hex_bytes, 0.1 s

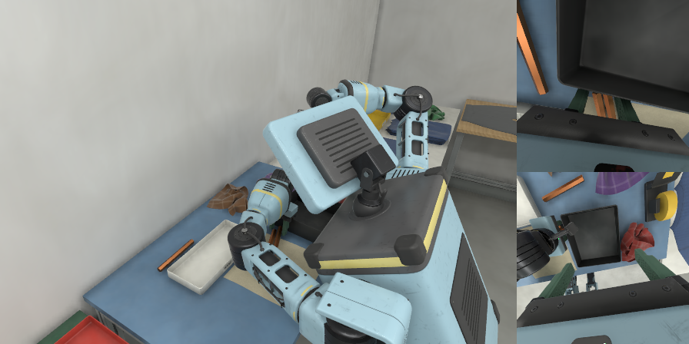R 192 564 1071, 0 100 0, 54 0 84, 110. L 66 803 972, -6 100 3, 80 7 -60, 44. Base. Camera 821, 0 50 86, 100 1 0

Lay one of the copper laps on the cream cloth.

80080080080080080000080080080080080080099D8087F8800
